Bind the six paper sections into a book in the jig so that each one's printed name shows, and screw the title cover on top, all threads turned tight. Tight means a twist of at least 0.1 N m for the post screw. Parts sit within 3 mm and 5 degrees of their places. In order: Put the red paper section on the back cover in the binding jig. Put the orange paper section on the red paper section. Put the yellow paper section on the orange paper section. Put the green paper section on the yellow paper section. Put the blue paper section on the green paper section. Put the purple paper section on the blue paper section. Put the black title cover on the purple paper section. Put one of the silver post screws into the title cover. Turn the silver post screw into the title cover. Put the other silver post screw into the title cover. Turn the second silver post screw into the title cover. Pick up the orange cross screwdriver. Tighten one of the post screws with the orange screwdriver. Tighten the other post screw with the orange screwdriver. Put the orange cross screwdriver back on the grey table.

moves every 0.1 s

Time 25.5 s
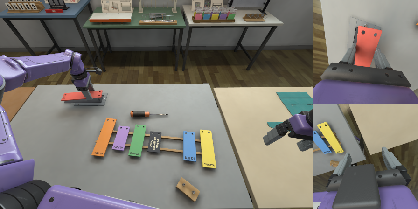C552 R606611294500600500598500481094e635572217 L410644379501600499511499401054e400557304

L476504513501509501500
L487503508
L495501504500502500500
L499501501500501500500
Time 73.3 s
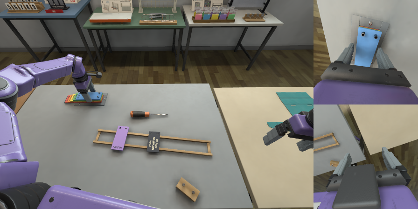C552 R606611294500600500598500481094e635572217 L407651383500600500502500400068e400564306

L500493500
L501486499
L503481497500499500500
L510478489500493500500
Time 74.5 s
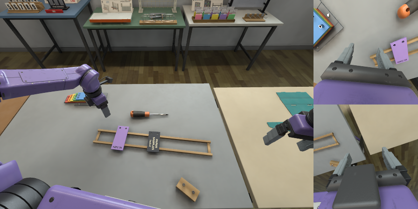C552 R606611294500600500598500481094e635572217 L438642347499600500575501434068e388552290

L559500430500454499500
L555502434500457499500
L549504441500461500500
L536507456499471500500
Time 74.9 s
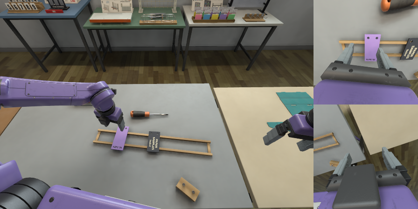C552 R606611294500600500598500481094e635572217 L455642326499600501597501476068e388551290

L523508472499481500500
L512508486499491499500
hold
L501503498
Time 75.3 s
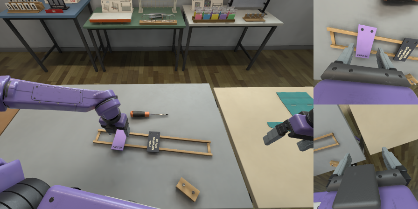C552 R606611294500600500598500481094e635572217 L460645321500600500599500488068e391551293

hold
hold
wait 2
L499502500
L498505501
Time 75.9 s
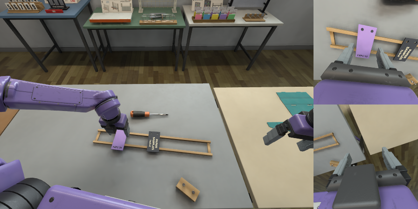C552 R606611294500600500598500481094e635572217 L460645321500600500599500488068e391551293

L498512501
L497518501
L498523500
L498523500
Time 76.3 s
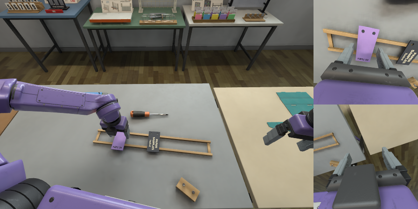C552 R606611294500600500598500481094e635572217 L459650321500600500599500488068e391553295

L499519500
L500512500
L500506500
L500502500500500500479
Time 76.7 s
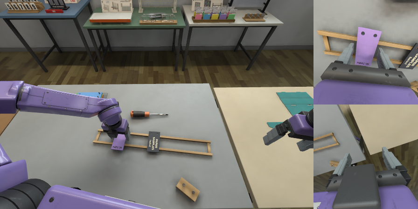C552 R606611294500600500598500481094e635572217 L459655321500600500599500488067e392555297

hold
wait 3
L500497500500500500490
L500493500
L498484503500502500500
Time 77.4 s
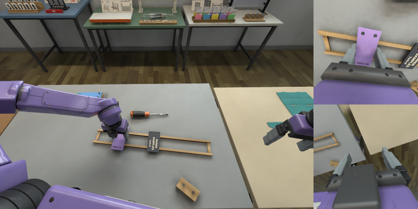C552 R606611294500600500598500481094e635572217 L459654321500600500599500488054e392554296

L493477508500505500500
L481473520500513500500
L469474534500522500500
L456481548500532500500
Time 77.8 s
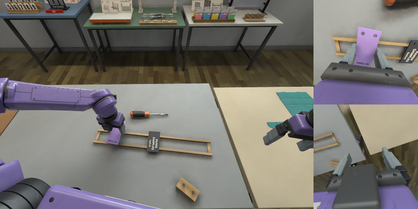C552 R606611294500600500598500481094e635572217 L454647327500600500597500476054e388552291

L447489557500538500500
L442496563500542501500
L441499565500543501500
L440500565500544501500
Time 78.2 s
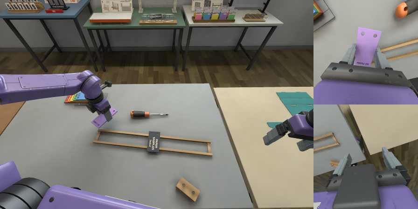C552 R606611294500600500598500481094e635572217 L436644346500600499577499436054e387553289

L440500565501544500500
L440500566501544500500
L441502565501544500500
L446504561501541500500
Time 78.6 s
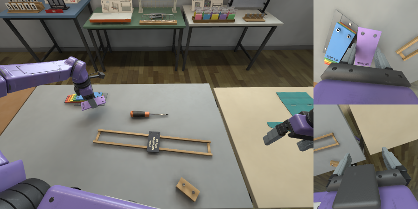C552 R606611294500600500598500481094e635572217 L416644368500600499537499407054e391555296

L453506553501536500500
L466505538501526501500
L479504524501517501500
hold
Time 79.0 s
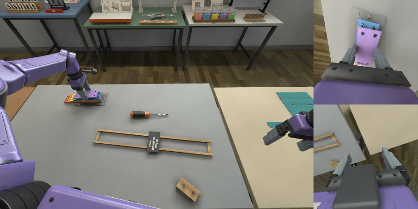C552 R606611294500600500598500481094e635572217 L403645382500600499504499400054e399561304

hold
L500500501
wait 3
L500500500
hold
hold
L502500500
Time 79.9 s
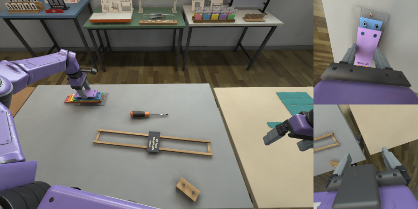C552 R606611294500600500598500481094e635572217 L402646383500600500501500400054e399561305

L504500500
L509501500
L512501500
L512502500
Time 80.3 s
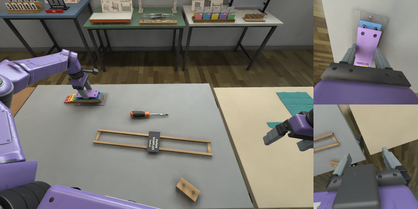C552 R606611294500600500598500481094e635572217 L405646383500600500501500400054e400561305

L509502500
L506502499
L503502499
L501503500
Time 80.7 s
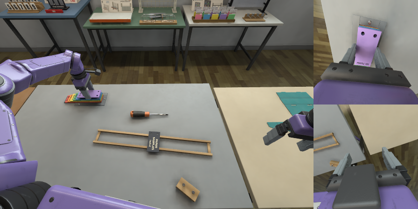C552 R606611294500600500598500481094e635572217 L407647383500600500501500400054e400561305

L499503500
L500503500
L500502500
hold
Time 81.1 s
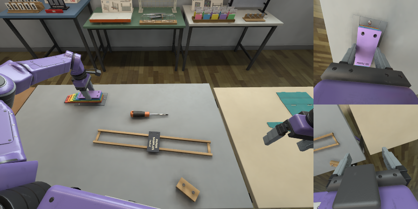C552 R606611294500600500598500481094e635572217 L407648383500600500501500400054e400562305

hold
L500500500
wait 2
L500501500
L500503500
L501504500
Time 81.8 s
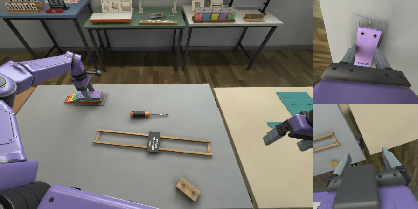C552 R606611294500600500598500481094e635572217 L407649383500600500501500400054e401562306

L501504500
hold
L500502499500500500514
hold
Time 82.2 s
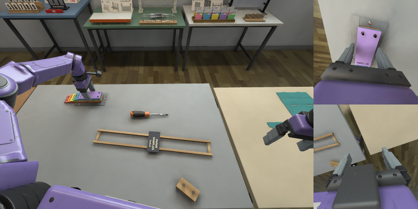C552 R606611294500600500598500481094e635572217 L407649383500600500501500400065e401562306

hold
L500500500
hold
L500497500
L500494500
L500488500
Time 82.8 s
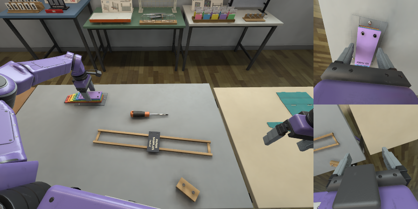C552 R606611294500600500598500481094e635572217 L407649383500600500501500400068e401562306

L501484499
L507481495500497500500
L514483489500494500500
L529487478500487500500
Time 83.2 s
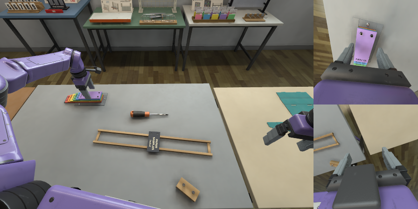C552 R606611294500600500598500481094e635572217 L410643381500600500505500400068e399559304

L542493468500481500500
L556497457500475500500
L565499451500471500500
L571499446500468500500
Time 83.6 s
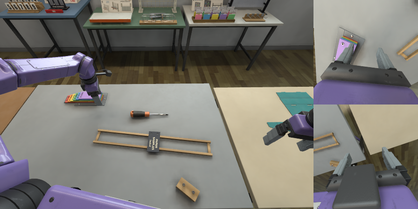C552 R606611294500600500598500481094e635572217 L428642367499600500533500405068e395553299

L573500445500467500500
L574500444500467499500
L574500444500467499500
L574500443499467499500e522486511
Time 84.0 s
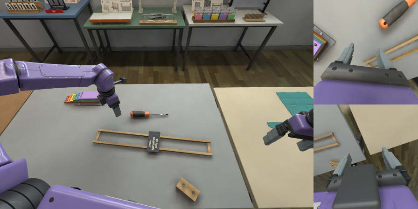C552 R606611294500600500598500481094e635572217 L452642349499600501565501424068e397549298

L574500444499467499500
L574500444499467499500
L575500444500467499500
L573500445500467500500
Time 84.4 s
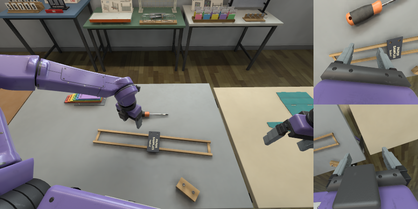C552 R606611294500600500598500481094e635572217 L476642331499600501589501454068e407544304

L570501447500469500500
L560503454499473499500
L549505463499478499500
L533507475499485499500
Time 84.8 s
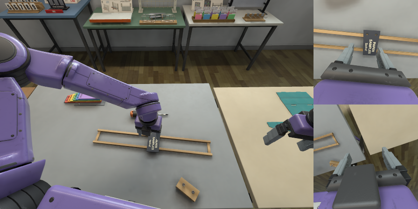C552 R605611294500600500598500481094e635572217 L495642316499600500598501482068e423543310

L520508485499491499500
L510507493500496499500
hold
hold
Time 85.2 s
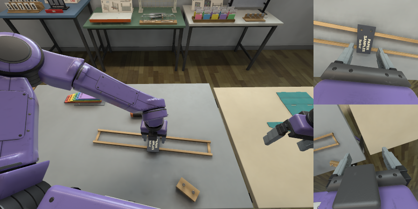C552 R606611294500600500598500481094e635572217 L499645313500600500599500487068e428544312

L500501500
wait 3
L499502500500499500500
L498505501500498500500
L497512501500497500500
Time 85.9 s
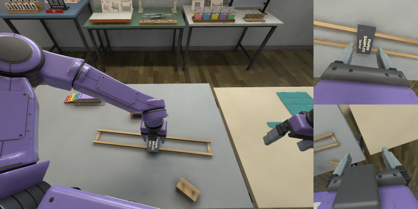C552 R606611294500600500598500481094e635572217 L499645313500600500599500488068e428545312

L497518502500496500500
L497523501
L498524501
L499519500500499500500
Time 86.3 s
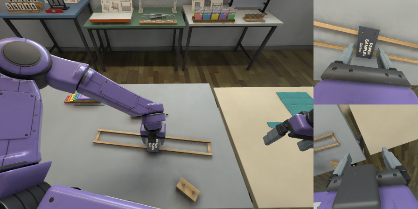C552 R606611294500600500598500481094e635572217 L498652314500600500600500492068e430548314

L500513500
hold
L500503500500500500479
hold
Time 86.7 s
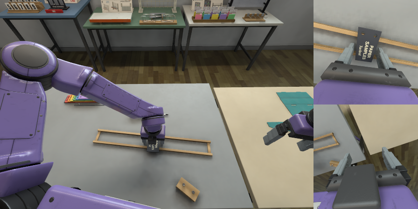C552 R606611294500600500598500481094e635572217 L498655314500600500600500492054e431550315

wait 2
L500499500
L500497500500500500490
L499492500
L498483501500501500500
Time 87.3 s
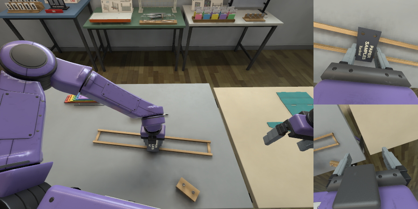C552 R606611294500600500598500481094e635572217 L498654314500600500600500492054e430550315

L494476504500502500500
L485472510500506500500
L474474519500511500500
L459481530500518500500
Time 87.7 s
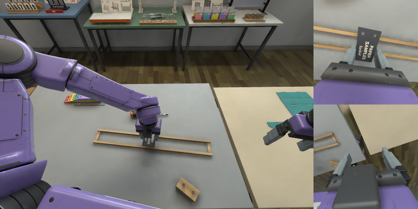C552 R605611294500600500598500481094e635572217 L492645318500600500599500484054e424545312

L446490539500524500500
L435496546500529500500
L429499550500531500500
L427500552500532501500
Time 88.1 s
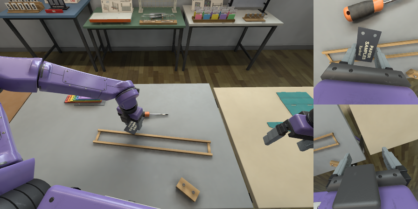C552 R606611294500600500598500481094e635572217 L472643333501600500589499454054e408546304

L427500552500532501500
L426501552500533501500
L426500553500533501500
L425501553500533501500
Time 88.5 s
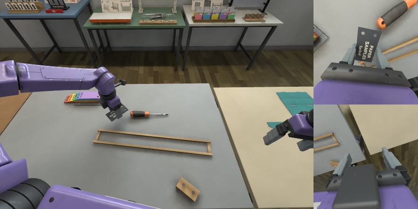C552 R606611294500600500598500481094e635572217 L448644350501600499566499425054e396549298

L426500553501533501500
L426500553501533501500
L426500553501532500500
L428501552500531500500
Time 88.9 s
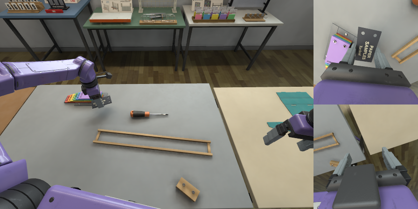C552 R606611294500600500598500481094e635572217 L424644367501600499534499406054e394553297

L432502549501530501500
L442504542501526501500
L455504533501521501500
L470504522501514501500
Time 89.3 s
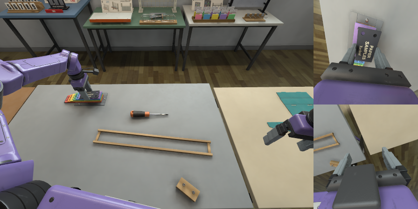C552 R606611294500600500598500481094e635572217 L405645380500600499506499400054e397559302

L483503514
hold
L498501502500501500500
L500500501
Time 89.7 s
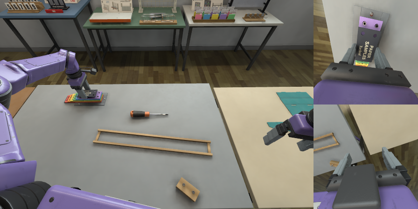C552 R606611294500600500598500481094e635572217 L402646383500600500501500400054e399561304

hold
hold
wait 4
L502500500
L505500500
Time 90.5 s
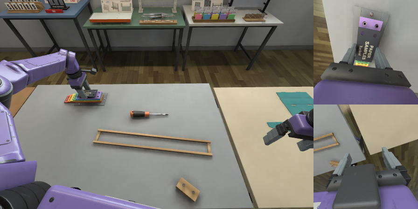C552 R606611294500600500598500481094e635572217 L402646383500600500501500400054e399562305

L509501500
L513502499
L512502499
L510502500
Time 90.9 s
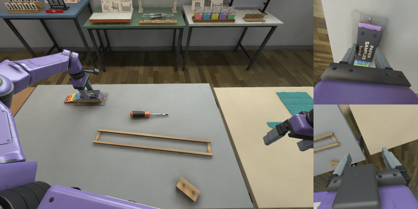C552 R606611294500600500598500481094e635572217 L406646383500600500501500400054e400561305

L505502500
L502503500
L500503500
L500503500
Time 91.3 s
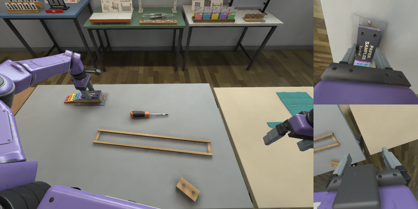C552 R606611294500600500598500481094e635572217 L407647383500600500501500400054e400561305

L500503500
hold
L500502500
hold
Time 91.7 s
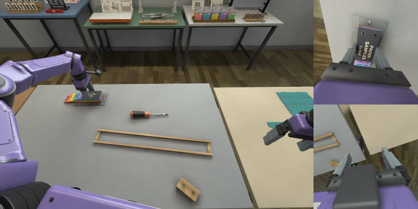C552 R606611294500600500598500481094e635572217 L407648383500600500501500400054e400562306

hold
hold
L501500500
hold
L501500500500500500514
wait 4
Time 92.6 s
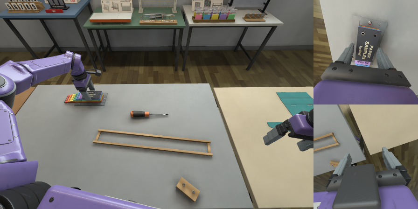C552 R606611294500600500598500481094e635572217 L407648383500600500501500400068e400562306

hold
hold
L500498499
L500496499
L500491499
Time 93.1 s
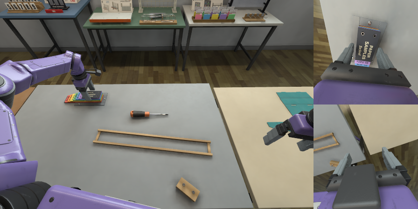C552 R606611294500600500598500481094e635572217 L407647383500600500501500400068e400562305

L500486499500500500460
L503484497500500500460
L507485494500500500476
L515490486
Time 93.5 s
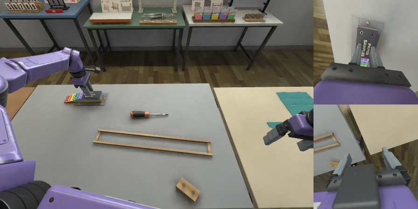C552 R606611294500600500598500481094e635572217 L408643382500600500501500400026e399559304

L522494479e491485488
L533498468500501500500
L543499459
L552500450
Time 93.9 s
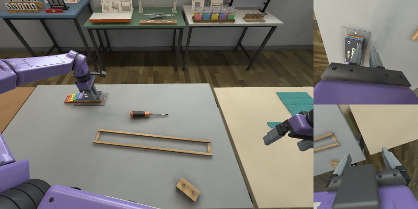C552 R606611294500600500598500481094e635572217 L420642371500600500500500400026e395554299

L558499445500501500500
L562500441499502500500
L564500439
L565500438
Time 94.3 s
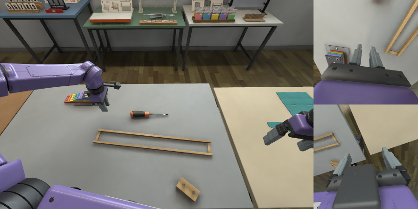C552 R606611294500600500598500481094e635572217 L440642352499600500499500400026e392550294

L565500438499501500500
L565500438
L565500438500502499500
L565500438
